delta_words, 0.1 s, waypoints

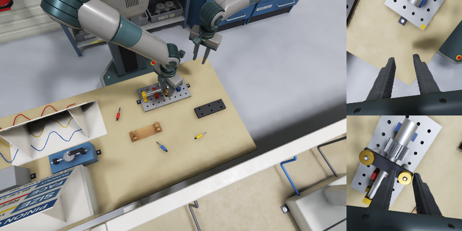R 17 848 468, -1 100 0, 69 0 -72, 36. L 171 794 621, 0 100 0, -89 0 45, 36. Camera 942, 5 93 38, 100 -6 0

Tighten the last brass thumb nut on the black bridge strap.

R right 1 near 1 tipaway 0 L near 1 tipaway 0
